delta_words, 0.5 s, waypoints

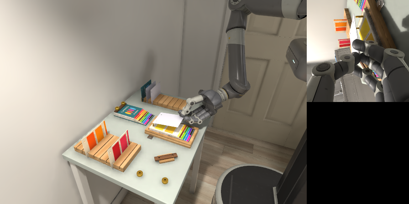R 135 515 715, -89 34 -31, 35 94 2, 0, tips 0 -6 174, 30 -2 173, 0 12 179, -30 -2 174. Base. Camera 599, 0 53 85, 100 1 0

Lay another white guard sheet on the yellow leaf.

R left 14 down 9 away 7 tipaway 1t500513494i500501500m500478490r500500500 B500500500
